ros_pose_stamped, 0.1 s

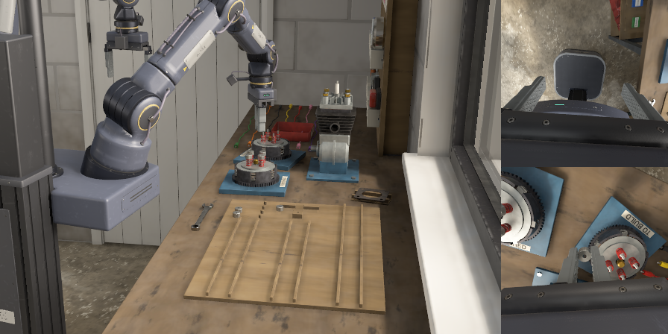R 525 -368 131, -1 0 -100, 81 59 0, 18. L 377 -20 291, 0 0 -100, 0 -100 0, 110. Base. Camera -1390 -1011 668, 90 31 -31, 33 -94 0
right_pose: {position: {x: 0.5249, y: -0.3682, z: 0.1312}, orientation: {x: -0.453, y: -0.891, z: 0.001, w: 0.004}}
right_gripper: {position: 0.0177}
left_pose: {position: {x: 0.3773, y: -0.0201, z: 0.2911}, orientation: {x: -1.000, y: 0.000, z: 0.001, w: 0.001}}
left_gripper: {position: 0.1100}
base: {forward: 0.0000, left: 0.0000, turn_left: 0.000}

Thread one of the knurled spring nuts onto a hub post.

right_pose: {position: {x: 0.5740, y: -0.3669, z: 0.1309}, orientation: {x: -0.382, y: -0.924, z: 0.001, w: -0.002}}
right_gripper: {position: 0.0090}
left_pose: {position: {x: 0.3772, y: -0.0201, z: 0.2911}, orientation: {x: -1.000, y: 0.000, z: 0.000, w: 0.000}}
base: {forward: -0.0001, left: -0.0001, turn_left: 0.000}
